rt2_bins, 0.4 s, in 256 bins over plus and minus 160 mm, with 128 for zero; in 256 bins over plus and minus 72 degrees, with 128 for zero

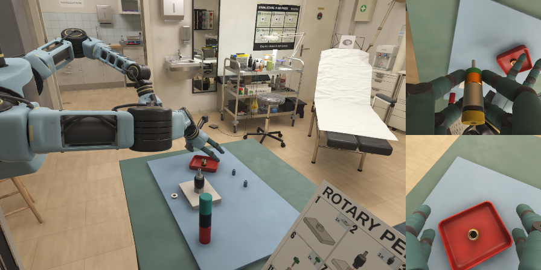R 638 32 938, 58 27 -77, 43 -90 0, 110, tips 19 -63 131, 19 63 131, -19 63 131, -19 -63 131. L 470 99 1033, 13 -49 -86, 97 26 0, 16, tips 19 16 130, 19 -16 131, -19 -6 130, -19 6 130. Base. Camera 221 -753 1407, 41 81 -41, 89 -45 2

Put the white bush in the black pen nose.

0 112 118 168 124 139 125 86 128 139 126 128 118 128 128 118 128 128 138 128 128 128 128 128 128 128 253 128 128 128 128 128 128 128 129 128 128 127 128 128 128 128
